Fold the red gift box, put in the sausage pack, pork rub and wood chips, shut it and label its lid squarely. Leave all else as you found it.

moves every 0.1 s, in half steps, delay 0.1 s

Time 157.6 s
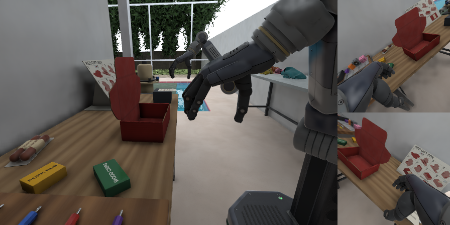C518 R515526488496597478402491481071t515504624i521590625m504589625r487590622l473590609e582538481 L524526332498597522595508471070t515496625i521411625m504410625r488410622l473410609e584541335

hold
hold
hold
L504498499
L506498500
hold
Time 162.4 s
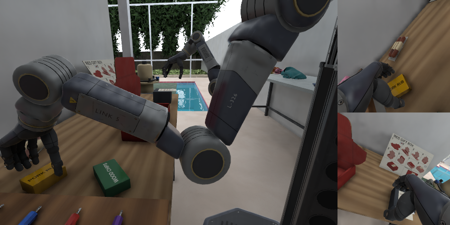C518 R504526495488597481402491520071t515504624i521590625m504589625r487590622l473590609e563538463 L427559336500600500592500462078t515500625i521407625m504407625r488406622l473407608e516545326

L500530497t500490500i500511500m500512500r500511500
L500510497t500490500i500512500m500512500r500512500l500510500
Lt500491500i500511500m500511500r500512500l500506500
Lt500491500i500505500m500505500r500505500l500505500
Lt500501500i500501500m501500500r500506500l500503500
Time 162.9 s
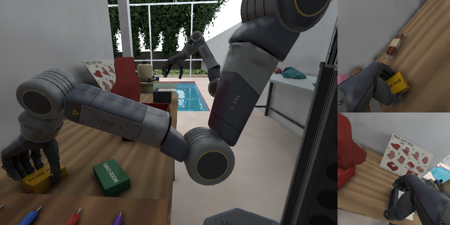C518 R504526495488597481402491520071t515504624i521590625m504589625r487590622l473590609e563538463 L427564336500600500592500462047t515487625i521425626m504425626r488425621l473425609e519546327

Lt500495499i500502499r499500500
Lt500491498i500505499m500502499r500501500
L501496499t500488498r500501500
L501476499t500487498i500507499m500505499l500501500
L501456499i500508499
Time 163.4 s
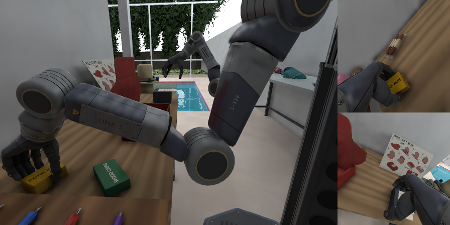C518 R504526495488597481402491520071t515504624i521590625m504589625r487590622l473590609e563538463 L427564336500600500592500462046t516485624i521425625m504425625r487425622l473427609e519546327

L500448497
L500452497t499488499
L501470499
hold
hold
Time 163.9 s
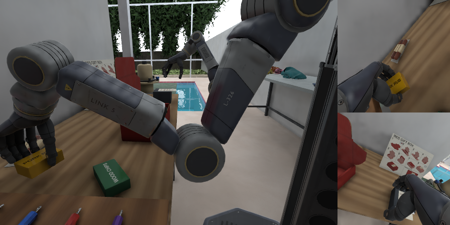C518 R504526495488597481402491520071t515504624i521590625m504589625r487590622l473590609e563538463 L427553336500600500592500462045t515486624i521426625m504426625r487426622l473427609e514544326

hold
hold
hold
L502502496
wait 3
L512474516500498500500
L524446535500496500500
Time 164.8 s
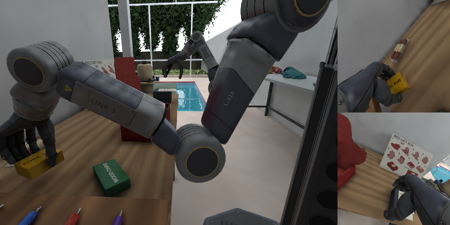C518 R504526495488597481402491520071t515504624i521590625m504589625r487590622l473590609e563538463 L427553335500600500592500462045t515486624i521426625m504426625r487426622l473427609e514544326

L534426548500496500500
L541420549500494500500
L547416549500494500500
L548416548500494500500
L550416547500494500500
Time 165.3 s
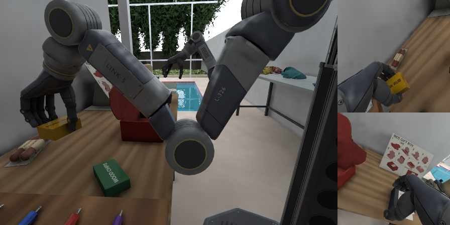C518 R504526495488597481402491520071t515504624i521590625m504589625r487590622l473590609e563538463 L436534348499600500594500466045t515486624i521426625m504426625r487426622l473427609e509541329

L548416545501494499500e449462504
L540426539e446450455
L533444529500498500500e449436405
L532456522500496497500r501502499e453424395
L537450531500496497500e450406409
